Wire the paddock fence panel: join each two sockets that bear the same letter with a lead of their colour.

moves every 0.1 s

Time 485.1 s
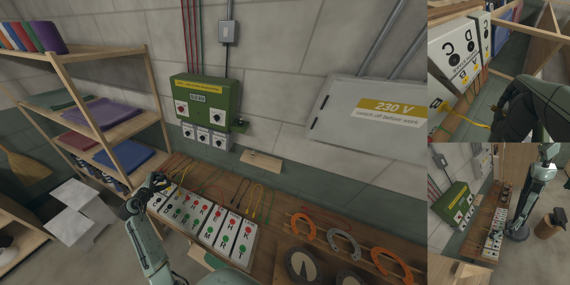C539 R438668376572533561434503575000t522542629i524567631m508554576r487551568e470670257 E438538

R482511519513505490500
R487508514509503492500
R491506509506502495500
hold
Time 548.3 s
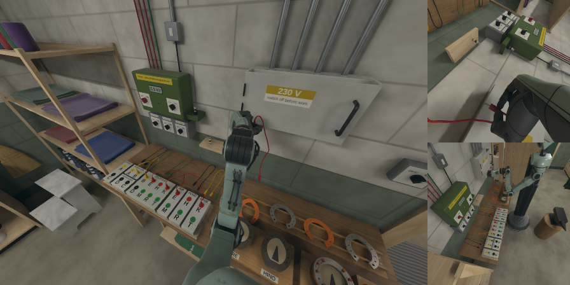C539 R542578374579517559440500580000t522542629i525567631m508554576r486552567e511647300 E438538

R464500497500501500500
R460500496500502500500
R454500496
R449500496500501500500
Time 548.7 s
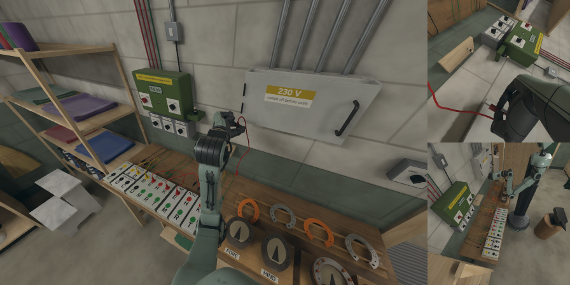C539 R524578373580517558441500581000t522542629i525567631m508554576r486552567e496648302 E438538

R447500495500502500500
R446500495500502500500
R445500495500502500500
R444500495500502500500
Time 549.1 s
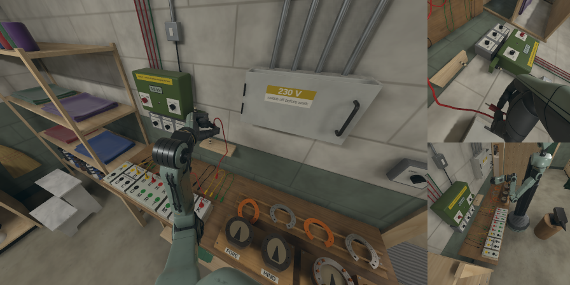C539 R500578371581517556444500583000t522542629i525567631m508554576r486552567e475648300 E438538

R442500495500502500500
R439500494500502500500
R438499494500502499500
R438499494500502500500
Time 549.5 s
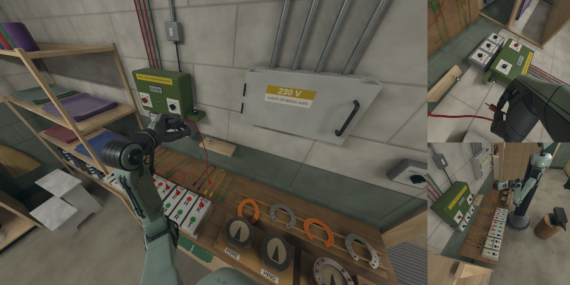C539 R473578368583517553446500584000t523542629i525567631m508554576r486552567e454646293 E438538

R438500495500502500500
R438500495500502500500
R439500495
R439500494500501500500
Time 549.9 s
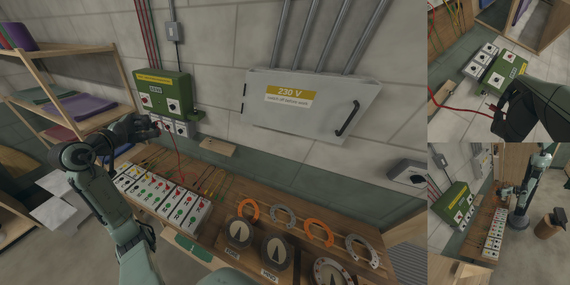C539 R446578365585517550449500586000t523542629i525567631m508554576r486552567e438642286 E438538

R442500495500502500500
R446500495
R450500496500501500500
R455500496
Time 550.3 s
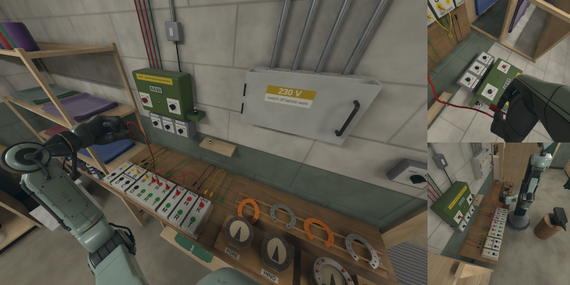C539 R421578363586517547452500588000t523542629i525567631m508554576r486552567e425634281 E438538

R461501497500500500500
R466500497500500500500
R471500497500501500500
R476500498
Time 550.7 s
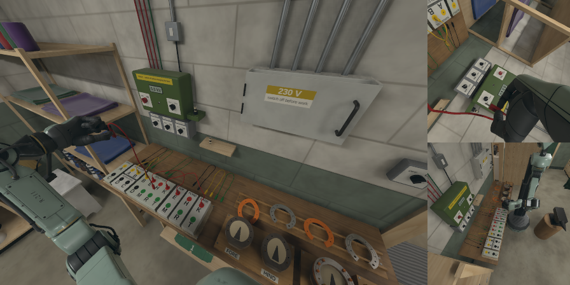C539 R405578361587517546453500589000t523542629i525567631m508554576r486552567e418628278 E438538

R481500499
R485500499
R490499499
R495500499
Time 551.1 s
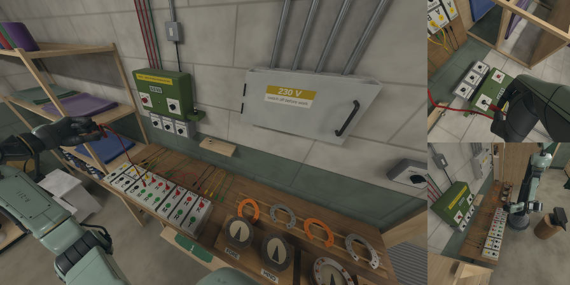C539 R398578361587517546453500589000t523542629i525567631m508554576r486552567e415624277 E438538

hold
R500500500
hold
hold
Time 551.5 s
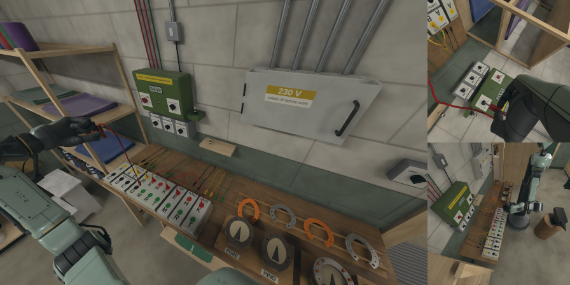C539 R397578361587517546453500588000t523542629i525567631m508554576r486552567e415624277 E438538

hold
hold
hold
hold
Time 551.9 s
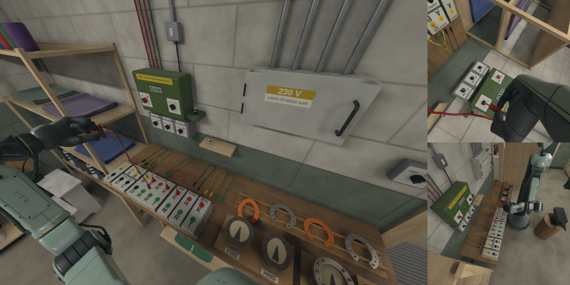C539 R397578361587517546453500588000t523542629i525567631m508554576r486552567e415624277 E438538

hold
hold
hold
hold
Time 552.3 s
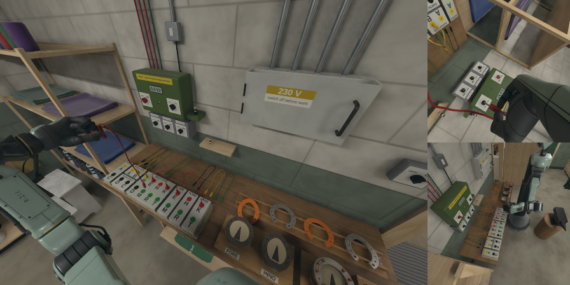C539 R397578361587517546453500588000t523542629i525567631m508554576r486552567e415624277 E438538

hold
hold
hold
hold
